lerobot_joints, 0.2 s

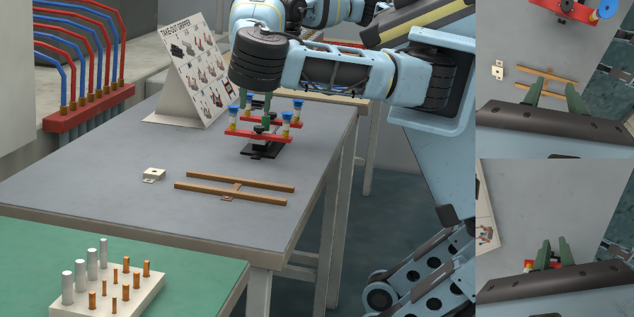R joints 129 62 -94 117 -84 92 -56, 451 -298 134, 0 1 -100, -94 -35 0, 18. L joints 126 35 -83 116 99 -97 -3, 430 118 174, 1 0 -100, -100 -8 -1, 43. Torso joints 369. Base. Camera 68 1643 581, 24 -92 -32, -96 -27 6
{"right_j1.pos": 129.5, "right_j2.pos": 62.4, "right_j3.pos": -94.1, "right_j4.pos": 117.2, "right_j5.pos": -83.7, "right_j6.pos": 91.6, "right_j7.pos": -55.8, "right_grip.pos": 16, "left_j1.pos": 126.3, "left_j2.pos": 34.6, "left_j3.pos": -82.6, "left_j4.pos": 116.3, "left_j5.pos": 99.0, "left_j6.pos": -97.3, "left_j7.pos": -3.0, "left_grip.pos": 39, "t1.pos": 369.1, "forward.pos": 0.0, "left.pos": 0.0, "turn_left.pos": 0.0}

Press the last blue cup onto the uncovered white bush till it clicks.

{"right_j1.pos": 129.5, "right_j2.pos": 62.4, "right_j3.pos": -94.1, "right_j4.pos": 117.2, "right_j5.pos": -83.8, "right_j6.pos": 91.6, "right_j7.pos": -55.7, "right_grip.pos": 16, "left_j1.pos": 126.1, "left_j2.pos": 44.0, "left_j3.pos": -80.5, "left_j4.pos": 124.9, "left_j5.pos": 101.4, "left_j6.pos": -98.6, "left_j7.pos": -3.6, "left_grip.pos": 39, "t1.pos": 369.2, "forward.pos": -0.1, "left.pos": 0.1, "turn_left.pos": 0.0}
